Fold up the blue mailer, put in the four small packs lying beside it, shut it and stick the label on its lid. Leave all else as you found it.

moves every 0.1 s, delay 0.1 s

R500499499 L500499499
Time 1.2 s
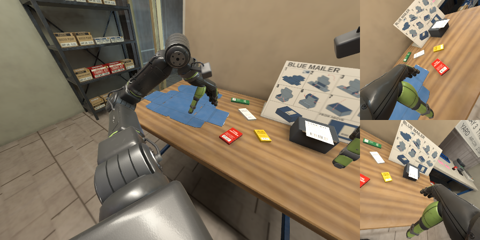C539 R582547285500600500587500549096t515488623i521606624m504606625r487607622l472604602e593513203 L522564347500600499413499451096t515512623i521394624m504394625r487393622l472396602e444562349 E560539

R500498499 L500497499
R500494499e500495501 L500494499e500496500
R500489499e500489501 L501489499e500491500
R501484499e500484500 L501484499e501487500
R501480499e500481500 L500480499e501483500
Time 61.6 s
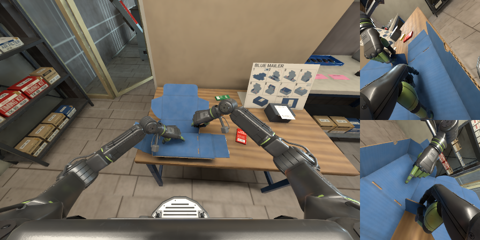C550 R526639352500597526400500503000t517537605i519551608m506545563r490542556l478541551e594599284 L493651336499599514401501486072t514513622i516396624m506456574r490460566l478461560e413610279 E500550

R492520480507518497500
R490522484507523497500 Lt504495501
R490521490506526498500
R491520494504526498500 L496509501
R493517499503522498500 L497494499t505496501
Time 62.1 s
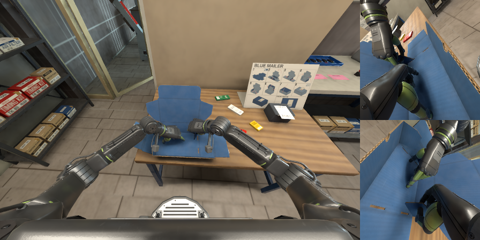C550 R521644346517592536411499545000t517537604i519551608m506545562r489543556l478542551e592611273 L493651337499599515401501486071t514512622i514397624m506456574r490460566l478461560e413610280 E500550

R495515501502516498500 L497474497t505496501
R499512501500509498500 L492456496500499500500t500501501i501504501
R502511500 L485448494t497503501i501490498
L477447493499500499500i501487497
L471448494499501497500i501489497
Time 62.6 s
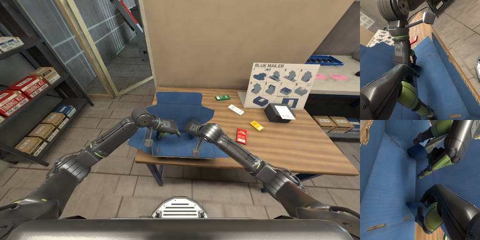C550 R519645345524590535419499559000t517537604i519551608m506545562r489543556l478542551e587615270 L486630333499599514401501485069t516512623i515400625m506456574r490460566l478461560e405603281 E500550

L459459497498502493500
L449471502497504488500
L440481506496506483500
L436486508495507481500i500497499
L434489509495507480500
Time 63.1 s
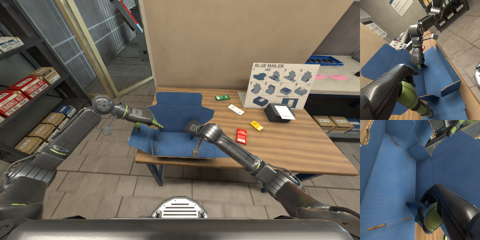C550 R519645345524590536419499559000t517537604i519551608m506545562r489543556l478542551e587615270 L459615333524597508403524493070t515512623i515397625m506456574r490460566l478461560e388595270 E500550

L439490509495507480500
L460493506497505486500
hold
L500500501
hold
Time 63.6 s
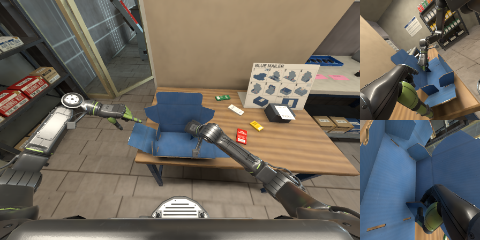C550 R519645345524590536419499559000t517537604i519551608m506545562r489543556l478542551e587615270 L443612335543590501410543499072t515512623i515395624m506456574r490460566l478461560e385593267 E500550

hold
hold
hold
hold
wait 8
L483508500500501492500t500490501i500505501
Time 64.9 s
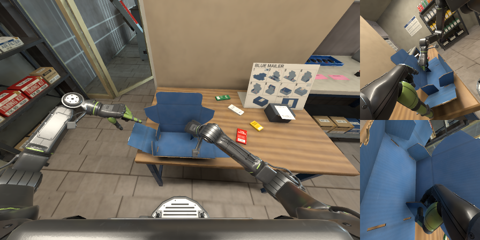C550 R519645345524590536419499559000t517537604i519551608m506545562r489543556l478542551e587615270 L443612336543590501410543499072t515512623i515395624m506456574r490460566l478461560e385593267 E500550

L465516499500502484500t500484501i500511501
L457519499500503481500t500485501i500512501
L460521499500503482500t500488500i500509500
L473530499500502489500t500487500i500510500
L486540499t500487500i500512500
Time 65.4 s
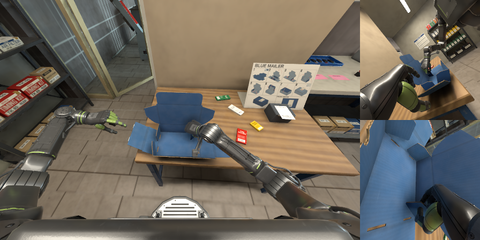C550 R519646345524590535419499559000t517537604i519551608m506545562r489543556l478542551e587615270 L424623335567574499426567502044t515492624i515410626m506456574r490460566l478461560e390598269 E500550

L496541500t500494500i500511500
L503535500t500497500i500509500
L509526500t500498500
L514517499t500497500i500504500l501500499
L522506499t501486498i501514498m500500497r500500498l501500498
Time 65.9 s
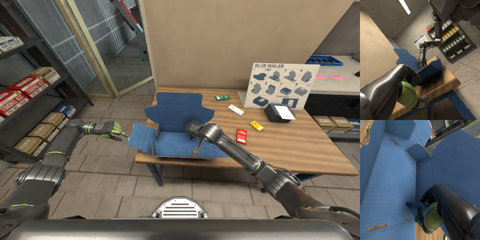C550 R519646345524590535419499559000t517537604i519551608m506545562r489543556l478542551e587615270 L426639335568574499427568502028t515483624i515424626m506456574r490460566l478461560e396602272 E500550

L528496500t500499500i500500499m501500500r500499500l501500500
L531491500t500502500m500500501r500500501
L532491500i499493501r500500501l500500501e499506489
L532491499
L531492499
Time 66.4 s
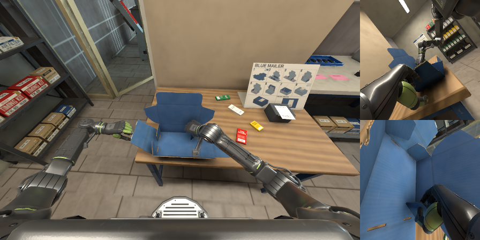C550 R519645345524590535419499559000t517537604i519551608m506545562r489543556l478542551e587615270 L442636334567574498426567502027t515482624i515424625m506457574r490460566l479461560e396606267 E500550

L534492500
L537493500
L536493499i500499500
L533495499500500499500
R504510500498500499500 L528499499500500495500
